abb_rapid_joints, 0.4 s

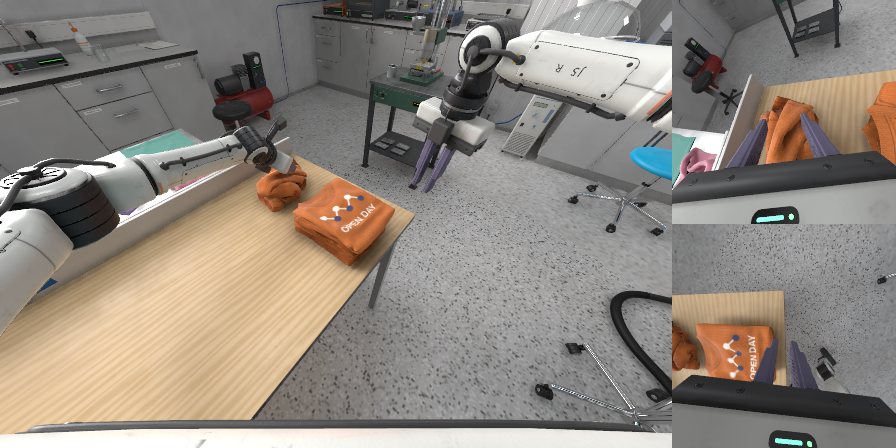R joints 103 34 -99 74 -79 87 -91, 570 -207 212, 5 6 -100, -76 -65 -8, 22. L joints 80 21 -94 55 51 -40 24, 788 173 121, 74 -5 -67, -35 -88 -32, 62. Torso joints 380. Base. Head 0 49. Camera 148 0 546, 66 0 -75, 0 -100 0
T_ROB_R: MoveAbsJ [102.6,34.0,-98.7,74.2,-78.9,86.7,-90.8], vmax, fine, tool0;
T_ROB_R: g_MoveTo 21.7;
T_ROB_L: MoveAbsJ [80.3,21.2,-93.7,54.7,51.5,-40.4,24.0], vmax, fine, tool0;
T_ROB_L: g_MoveTo 61.9;
Set_torso [379.8];
Set_base [0.0,0.0,0.0];
Set_head [-0.1,48.8];

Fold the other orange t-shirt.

T_ROB_R: MoveAbsJ [102.5,34.0,-98.8,74.2,-78.9,86.6,-90.8], vmax, fine, tool0;
T_ROB_L: MoveAbsJ [78.0,21.4,-93.6,53.4,48.5,-36.5,33.4], vmax, fine, tool0;
Set_head [0.0,48.7];
